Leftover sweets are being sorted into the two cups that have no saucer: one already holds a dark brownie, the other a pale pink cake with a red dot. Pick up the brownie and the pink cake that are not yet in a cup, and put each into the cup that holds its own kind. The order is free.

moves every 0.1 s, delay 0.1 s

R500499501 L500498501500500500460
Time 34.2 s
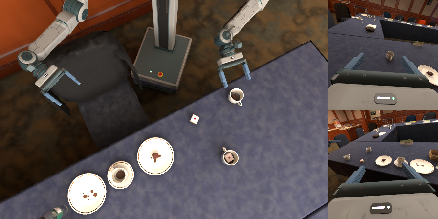C575 R396711324576529442438505422110e388713438 L585721342533527409407492464110e625699461

R498497499501499499500 L496500499501499500460
R494495495503498499500 L489503494502497501460
R490491490505496498500 L479508488505491503500
R487488486507494497500 L469512482508485506472
R486483485508493496500 L460516477512480508500
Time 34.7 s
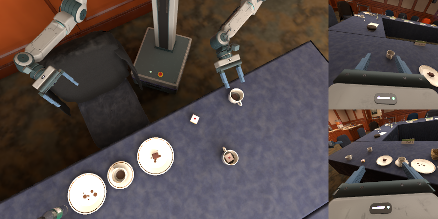C575 R394709322578530445441509420110e387710435 L582723339538530412410491458065e617708461

R485479485509492495500 L455518475514478510500
R486474488510491495500 L452519475515477511500
R488470491510490495500 L452519476515476511500
R491467495509491495500 L453519477516476510500
R494466498508491494500 L453518477516476510500
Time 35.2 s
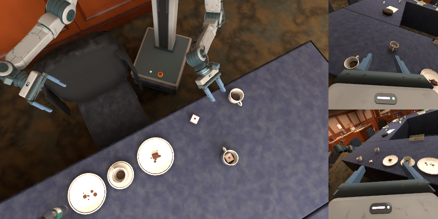C575 R388699315587530462454526415110e381689417 L561733327559555441433492426065e558736439

R496468501507492494500 L454517478515478510500
R497470503506492495500 L455515478513480509500
R498478503504495497500 L462512481509485506500
R500486503 L470509485
L480506490
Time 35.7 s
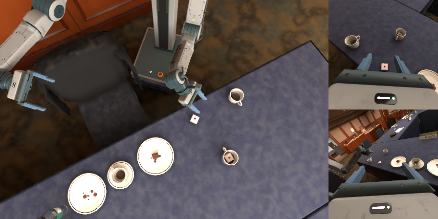C575 R386688315592526472464536414110e379675410 L543739318564570468455500410065e532730418

L487503493500499501500
L493500496500500501500
hold
hold
hold
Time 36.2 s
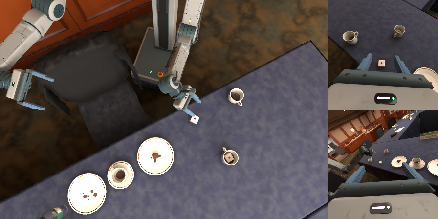C575 R386688315592526472464536414110e379675410 L539741316564571469456500410065e529729416

hold
L501499501
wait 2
R502497503 L502498502
R503497504
hold
R502498503
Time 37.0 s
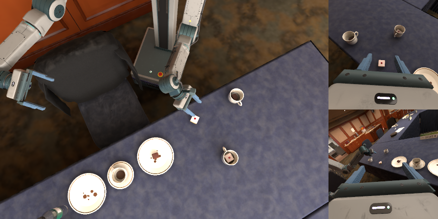C575 R387688316592526472464536414110e380676411 L539740316563571469456500410065e529729416

R501498502
hold
hold
R501501502 L501501501
R501505502e500500496 L501506501e499506498
R501513502e500508496 L501513501e499514498
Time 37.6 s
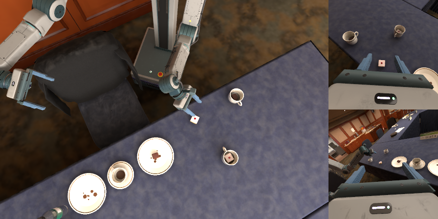C575 R386688316592526472464536414110e379676411 L539740316564571469456500410065e530729416

R502520502e500515496 L501521501e499521498
R502527501e501518497 L500527500e500524499
R502528501e501519497 L500529500e500524499
R501527502500500500500e500519497 L500528501e500524499
R501522503e500519497 L501523501e499524498
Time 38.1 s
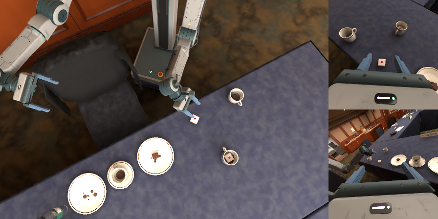C575 R387697315592526473464536414110e380684411 L539750316564571469456500410065e530737416

R501522503e500519497 L501523501e499524498
R501521502e500519497 L501522501e499524498
R501523502e500520497 L501523501e499524498
R501523501e500520497 L501524501e499524498
R502524502e500521497 L501524501e499525498
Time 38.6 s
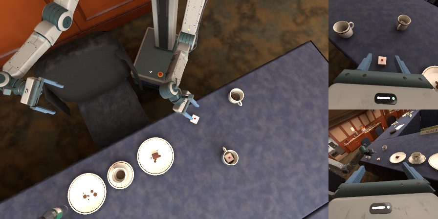C575 R386708316593526473464536414110e380694410 L540761316564571469456500410065e530747416

R502524502e500521497 L500524501e499525498
R502523502e500521498 L500523501e499525498
R501522502e500520497 L500523500e499525498
R501523502e500521497 L501524500e500525498
R501523502e500521498 L501524500e500525498
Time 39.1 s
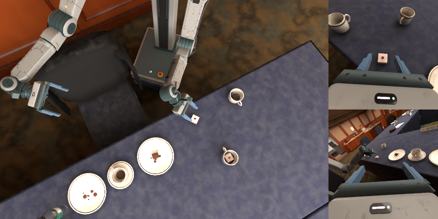C575 R387720316593526473464536414110e380707410 L539772316564571469456500410065e530760416

R501521502e500521498 L501522501e499525498
R501515502e500518498 L501515501e499522497
Re500510498 L500508501e499514497
hold
hold
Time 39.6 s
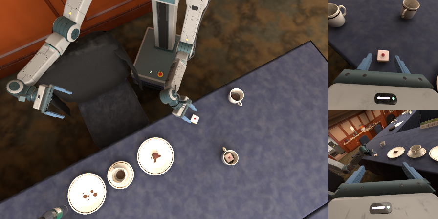C575 R386727316593526473464536414110e379715411 L540780316564571469456500410065e530768416

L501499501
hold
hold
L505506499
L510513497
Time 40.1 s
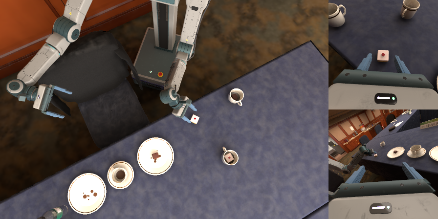C575 R386727316593526473464536414110e379715411 L539780316564571469456500410065e529768416

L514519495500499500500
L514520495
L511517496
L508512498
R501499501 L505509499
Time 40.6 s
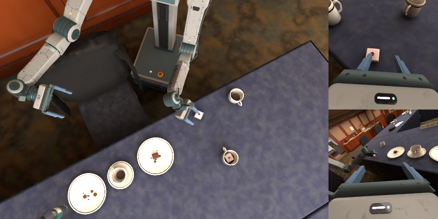C575 R386727316593526473464536414110e379715411 L544787314564570470457501410065e534768415

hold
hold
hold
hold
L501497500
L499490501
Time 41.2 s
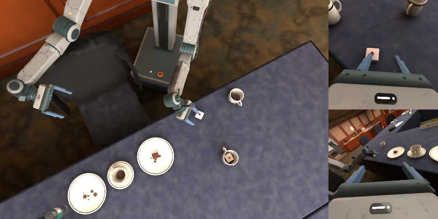C575 R386727316593526473464536414110e379715410 L545788314564571470457501410065e534768415

L498485503
L497483505
L498485509
L500488511499500500500
L502492514
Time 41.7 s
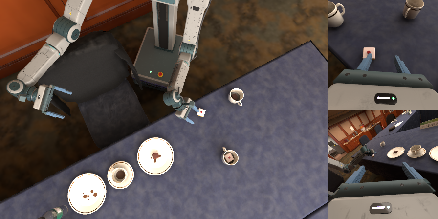C575 R387727316593526473464536414110e380715410 L544783315564571470457500410065e534769415

L503495515
L503497515
L503498512
L502498508
hold
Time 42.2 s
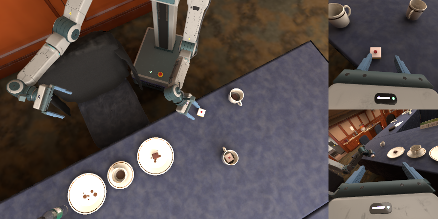C575 R386727316593526473464536414110e379715411 L545781321564571469457500410065e534771421

hold
hold
L508502504500498501500
L515505508500496501500
L521508510500495500500
L522510509500495500500
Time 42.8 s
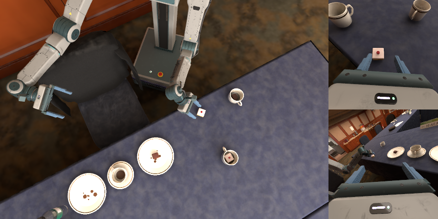C575 R386727316593526473464536414110e379715410 L548782323564571471459500409065e536771421

L518512506500495500500
L515513502500496500500
L510513500
L507511499
L505506500
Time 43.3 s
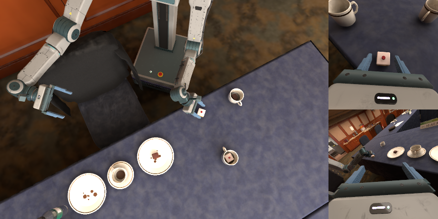C575 R386727316593526473464536414110e379715410 L554788324566571475464500407065e543772422

hold
hold
L500499500
hold
L500499500500500500473
L500499501
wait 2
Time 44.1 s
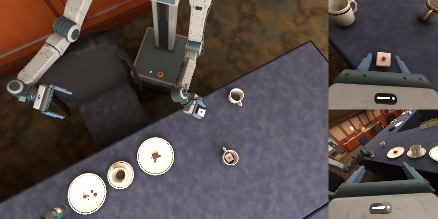C575 R387727316593526473464536414110e379715410 L555789324566571475464500407065e544772422

hold
hold
hold
hold
L501499501500500500497
L501498501
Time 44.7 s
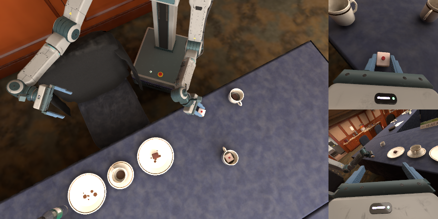C575 R387727316593526473464536414110e379715410 L555789324566571475464500407038e544772422

L501491501
L501481500
L501467499500502500500
L501458497500504500500
L503456493500508500500
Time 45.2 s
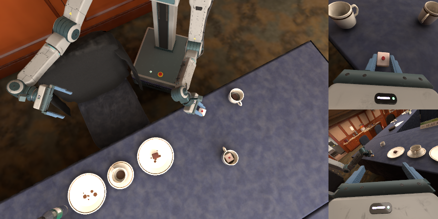C575 R387727316593526473464536414110e379715410 L555784324566571474464500407036e544771421

L506459489500511500500
L509465484500513500500
L511471480500513500500
L514477474500513500500
L516483470500513500500
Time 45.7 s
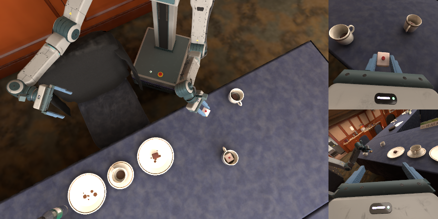C575 R387727316593526473464536414110e379715410 L558767317560571464448500414037e551768414

L520490464499515500500
L523495459499517500500
L526499452499520500500
L529501447500522500500
L531502443500523500500
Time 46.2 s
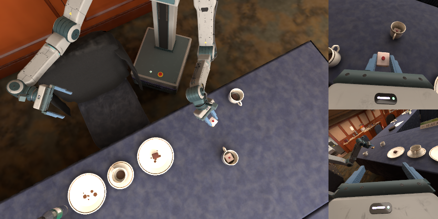C575 R387727316593526473464536414110e379715411 L566764302552571452432500427037e562763407

L531501443500523501500
L530501444499522501500
L528501447499520501500
L525500455499514500500
L520500465
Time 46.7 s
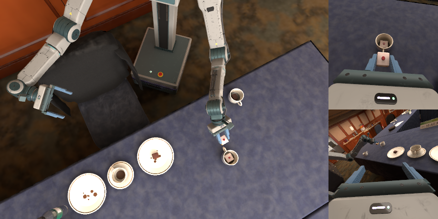C575 R387727315592526473464536414110e379715411 L580766276532571437411500455037e577750395

L514499476
L509499485
hold
L502498498
hold
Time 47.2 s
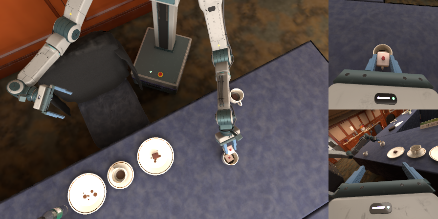C575 R387727315593526473464536414110e379715411 L585766267529571436409500458037e577746391

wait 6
L499498501
hold
L499497501
hold
hold
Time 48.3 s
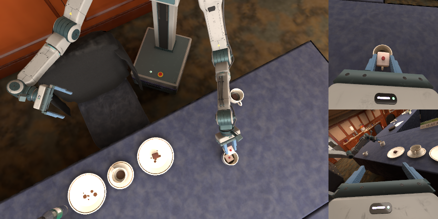C575 R387727315592526473464536414110e379715411 L585766266529571436409500458037e576746390

hold
L503501494
L507503486
L510507480
L510509479
